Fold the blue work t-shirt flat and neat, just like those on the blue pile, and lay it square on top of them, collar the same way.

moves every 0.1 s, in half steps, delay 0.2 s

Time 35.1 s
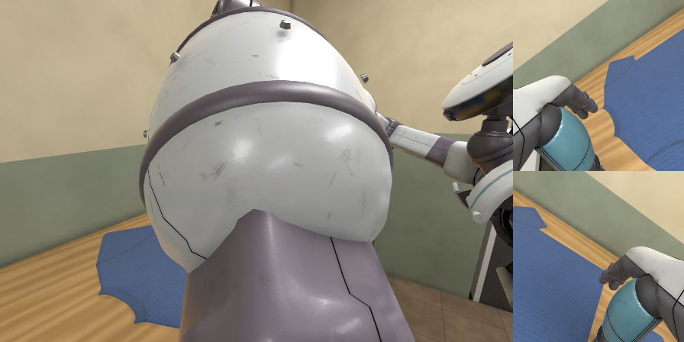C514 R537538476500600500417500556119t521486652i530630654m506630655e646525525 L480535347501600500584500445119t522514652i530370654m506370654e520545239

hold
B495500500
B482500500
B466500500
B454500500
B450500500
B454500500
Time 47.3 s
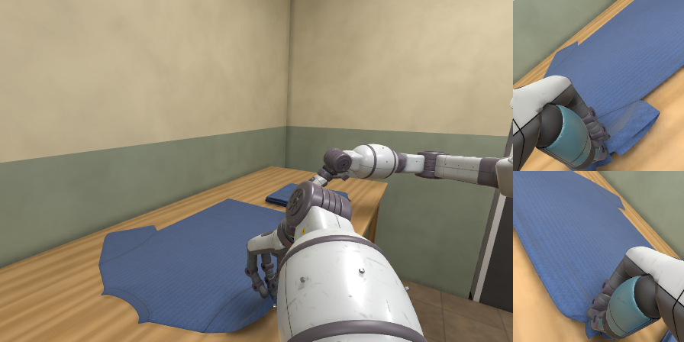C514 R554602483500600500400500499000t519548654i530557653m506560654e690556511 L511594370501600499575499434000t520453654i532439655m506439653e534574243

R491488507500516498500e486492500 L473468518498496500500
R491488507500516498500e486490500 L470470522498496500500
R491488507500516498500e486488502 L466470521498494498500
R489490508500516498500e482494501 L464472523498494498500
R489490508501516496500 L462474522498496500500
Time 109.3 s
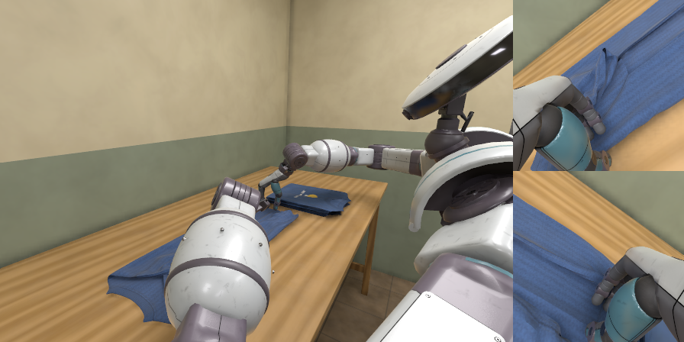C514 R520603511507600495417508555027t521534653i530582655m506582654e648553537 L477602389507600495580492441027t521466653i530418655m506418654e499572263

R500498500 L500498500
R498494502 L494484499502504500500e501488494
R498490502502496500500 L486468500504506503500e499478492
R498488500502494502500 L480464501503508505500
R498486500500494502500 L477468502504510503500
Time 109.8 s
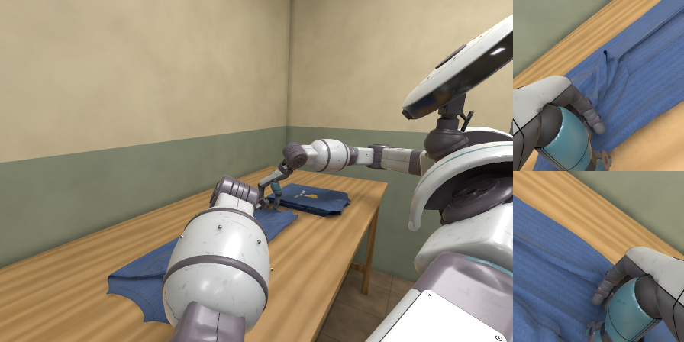C514 R520602511507600496417508555027t521534653i530582655m506582654e648553537 L476600389506600495579492439027t521466653i530418655m506418654e499571263

R496484501500494502500 L476474508504512503500
R493482503502494502500 L474480512502512502500
R493480503502492502500 L471488518502514502500
R495480503502490502500 L466494523504516503500
R495482503502490502500 L461496528504520503500
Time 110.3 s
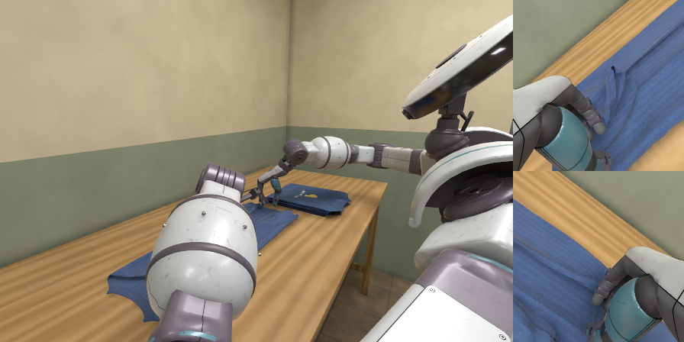C514 R519598511505600497413506549027t521534653i530582655m506582654e648552537 L469592391503600497572496431027t521466653i530418655m506418654e497568263

R494482501502490502500 L456496534502522502500
R491486503500488502500 L451496539502522502500
R491490505500486502500 L451498541502522502500
R493494505500486502500 L453498539502524502500
R493494505500484502500 L458500536502524500500
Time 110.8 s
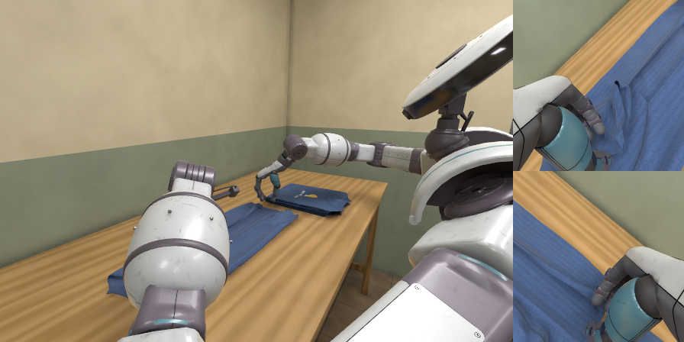C514 R517593512504600499408504540027t521534653i530582655m506582654e649550538 L457591400501600499557498418027t521466653i530418655m506418654e494571271

R491498505500484502500 L466502533502522500500
R489498504500482502500 L472506534502522502500
R489500504500480500500 L478512539502522502500e486508538
R489498506500480500500 L481518544500524500500
R491500507500480502500 L487524546500524500500
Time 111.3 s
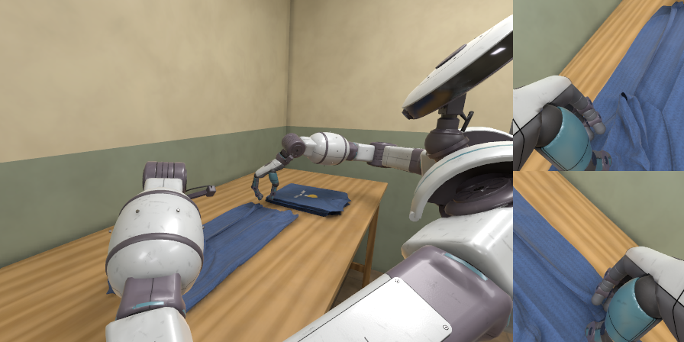C514 R515592513503600499403503525027t521534653i530582655m506582654e649550538 L447592410500600500538500407027t521466653i530418655m506418654e489575283

R489500506500478502500e500498500 L492528547500522500500
R489498506500476502500e496492501 L497526544500518500500
R489496506500476502500e494496501 L502520539502516500500
R489500506500476502500 L507516530502510500500
R487498508500476502500 L513508522500506502500
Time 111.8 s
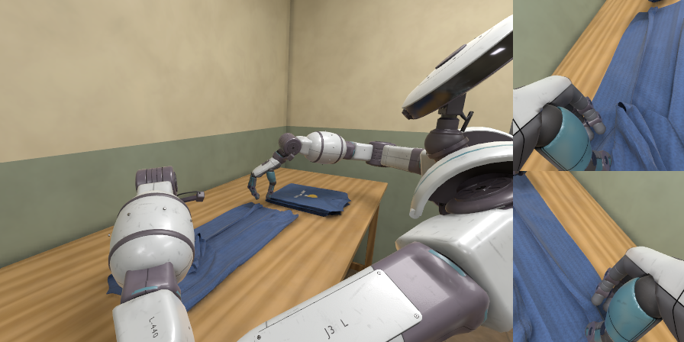C514 R512592515502600500400502503027t521534653i530582655m506582654e648550538 L445598422501600500518499402027t521466653i530418655m506418654e485579296

R487500506500474500500 L522506518
R487500506500474500500 L528504513500502500500
R487500508500474500500 L531506507
R487498508500474502500 L534504503500502500500
R487498508500472502500 L536502502500502500500
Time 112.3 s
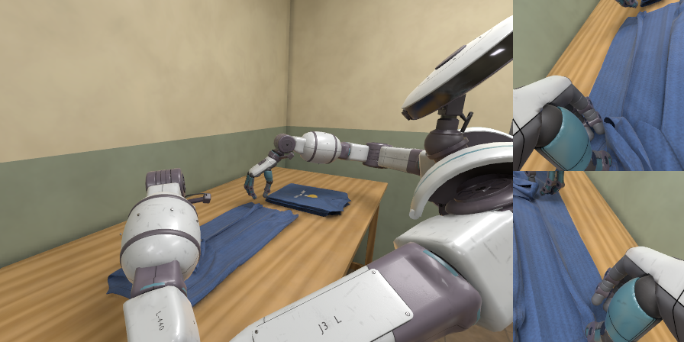C514 R508592517501600500402501479027t521534653i530582655m506582654e644551537 L450600427500600500513500401027t521466653i530418655m506418654e484581300

R489500508500472500500 L538502500
R489500508500474500500 L536504502500502500500
R487500506500474500500 L534504501
R487502508500474500500e470500495 L534502503500502498500
R487502508500474498500 L534502503500502498500
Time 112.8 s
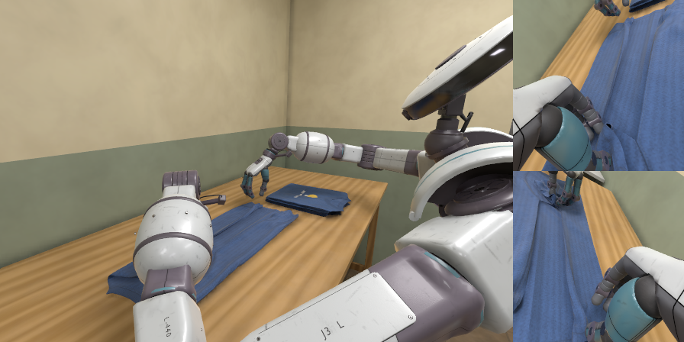C514 R505591519500600500411500455027t521534653i530582655m506582654e638553537 L460601428500600500511500401027t521466653i530418655m506418654e486583299

R487498506500474500500 L534502503
R489500506500476500500 L532504501500502500500
R489500508500478500500 L534502501500504500500
R489500506500478498500 L534502503
R491500505500478498500 L534502505500502498500
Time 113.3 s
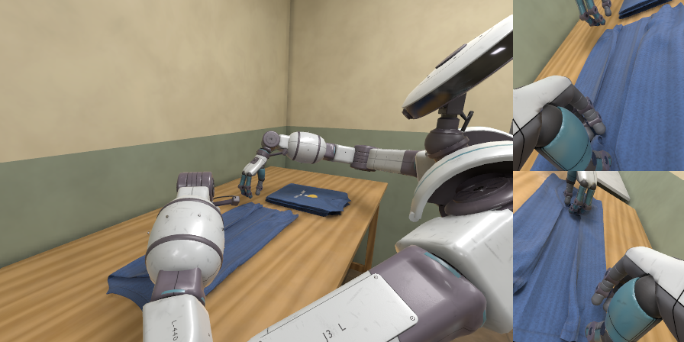C514 R501591521499600500424500434027t521534653i530582655m506582654e629554535 L469602429500600500510500400027t521466653i530418655m506418654e487584298

R491500507500480500500 L533500507500504498500e498498500
R491500507500482500500 L535496510500506500500
R493500505500484500500 L535492512500508500500
R493500503500486500500 L534490514500508500500
R493500503502488500500e480490497 L532490515500508500500
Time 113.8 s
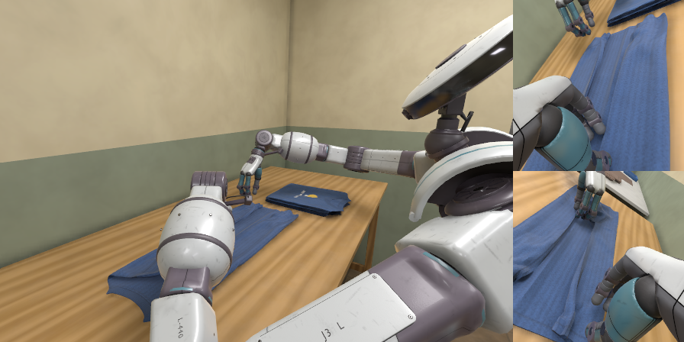C514 R499591523500600500438499421027t521534653i530582655m506582654e621555533 L478602431500600500506500400027t521466653i530418655m506418654e486584298

L519492509500506500500
R498498500500498498500
R500500500
R500500500500500500500 L500502500
hold
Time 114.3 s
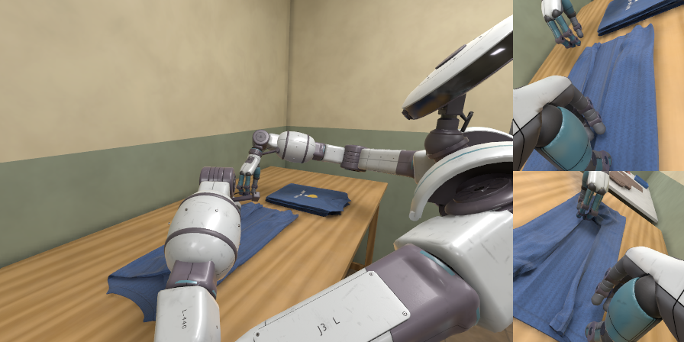C514 R498591523500600500444500417027t521534653i530582655m506582654e617554532 L484600433500600500501500400027t521466653i530418655m506418654e486585302

hold
R500500502
hold
L500500502
hold
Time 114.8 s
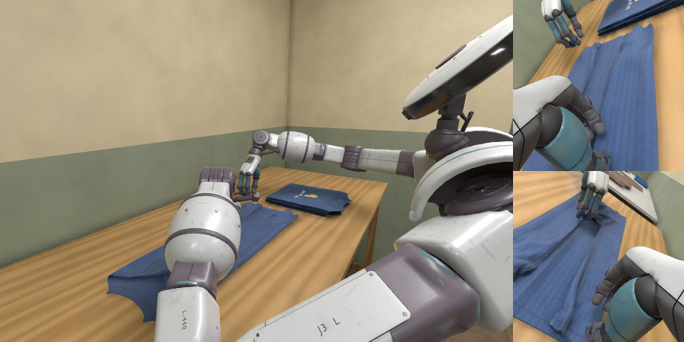C514 R498591523500600500444500417027t521534653i530582655m506582654e617554532 L484600433500600500501500400027t521466653i530418655m506418654e486585301

hold
hold
L513492508500504500500t500503500i500497500m500497500
L523482518500506500500
L532476527500508500500
L537472532500510500500
